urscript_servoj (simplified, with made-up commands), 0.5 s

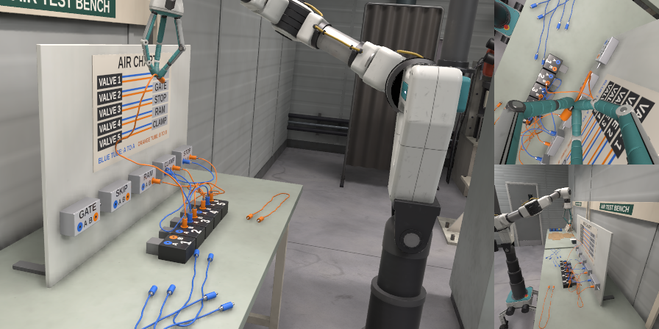R joints 113 25 -85 77 104 -102 56, 660 -107 501, 12 6 -99, 99 -4 11, 1, tips 0 -11 198, 1 1 199, -8 5 198. Torso joints 485. Base. Camera 153 1034 607, 21 -94 -26, -97 -23 7
servoj([1.9687, 0.4434, -1.4848, 1.3483, 1.8074, -1.7780, 0.9836])
rq_move(253)
set_thumb([0.000, -0.011, 0.198])
set_index([0.001, 0.001, 0.199])
set_middle([-0.008, 0.005, 0.198])
set_torso([0.485])
set_base([0.000, 0.000, 0.0000])

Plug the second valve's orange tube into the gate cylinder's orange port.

servoj([1.9244, 0.1933, -1.5154, 1.2113, 1.7019, -1.6697, 0.6254])
rq_move(255)
set_thumb([0.000, -0.006, 0.197])
set_index([-0.006, -0.004, 0.196])
set_middle([-0.003, 0.002, 0.197])
set_base([0.000, 0.000, 0.0001])
